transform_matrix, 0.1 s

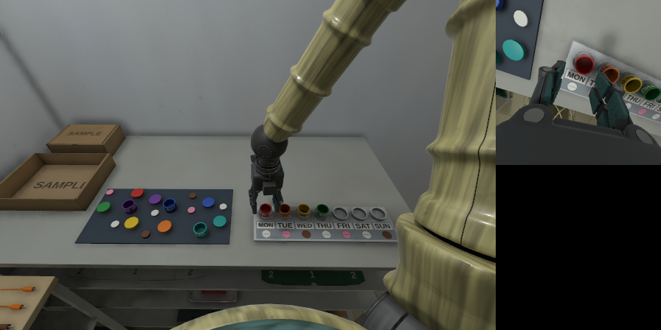R 492 -258 96, 0 -1 -100, -32 -95 1, 54. Base. Head -24 42. Camera 126 -35 639, 67 -31 -67, -41 -91 0
matrix: 0.947 -0.320 -0.002 0.492 -0.320 -0.947 -0.010 -0.258 0.001 0.011 -1.000 0.096; gripper: 0.054
base: 0.000 0.000 0.000
head: -0.426 0.738

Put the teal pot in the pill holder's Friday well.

matrix: 0.948 -0.319 0.000 0.509 -0.319 -0.948 -0.001 -0.207 0.001 0.001 -1.000 0.096
head: -0.423 0.738
